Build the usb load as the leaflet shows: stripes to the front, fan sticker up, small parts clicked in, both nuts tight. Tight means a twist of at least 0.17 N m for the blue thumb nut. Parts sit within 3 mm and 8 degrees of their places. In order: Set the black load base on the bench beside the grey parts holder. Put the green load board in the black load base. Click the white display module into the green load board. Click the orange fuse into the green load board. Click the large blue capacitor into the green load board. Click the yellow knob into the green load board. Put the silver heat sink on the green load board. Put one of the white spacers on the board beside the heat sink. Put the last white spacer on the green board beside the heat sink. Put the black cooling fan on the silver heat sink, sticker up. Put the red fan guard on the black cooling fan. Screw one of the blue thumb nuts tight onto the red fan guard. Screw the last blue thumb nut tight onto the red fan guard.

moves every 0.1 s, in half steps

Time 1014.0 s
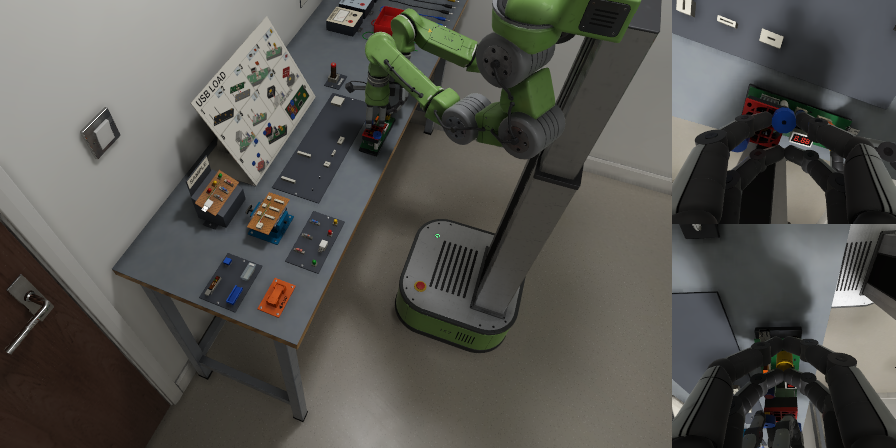C555 R541773557485594468592501460000t518493646i518506646m482505645r482492645e623729558 L529766536500600500509500600022t519519647i518480647m482494642r482508643e579711477

L499500509500450500500t500502500i500499500m500498500r500502500
L496500514500418500500t500503500i500498500m500497500r500503500
L494502515500396500500t500504500i500496500m500492501r500507501
L491502516498384499500i500497500m500489503r500510503
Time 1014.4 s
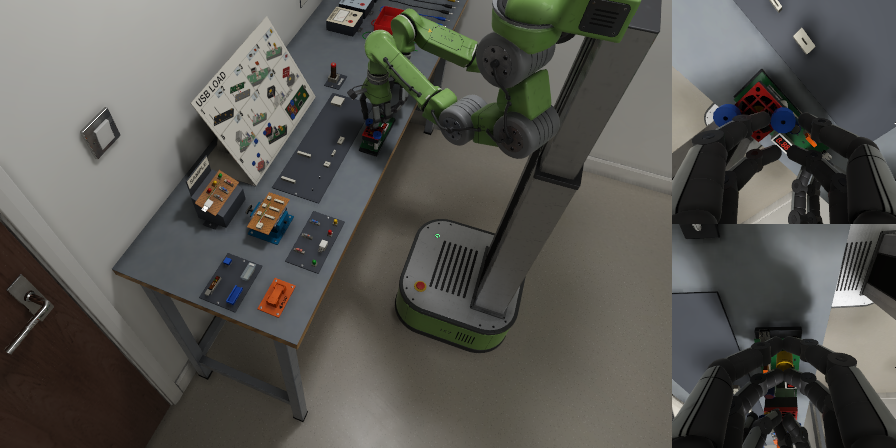C555 R541773557485594468592501460000t518493646i518506646m482505645r482492645e623729558 L528766538500600500451500587029t519522647i518478647m482488643r482513643e577713479

L487500514498382499500m500489503r500510503
L484500511500382500500m500492502r500507502
L483500509500382500500m500495501r500505501
L484500504500382500500m500497501
